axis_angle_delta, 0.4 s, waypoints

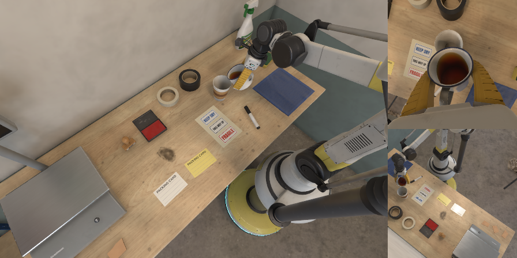R 484 -73 157, 20 11 -97, 51 -86 0, 79. Camera 168 476 842, 34 -30 -89, -66 -75 0

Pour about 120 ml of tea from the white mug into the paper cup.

position: 0.3 0.3 -0.8; rotation: -0.48 0.87 0.00 10.2; gripper: 6.9
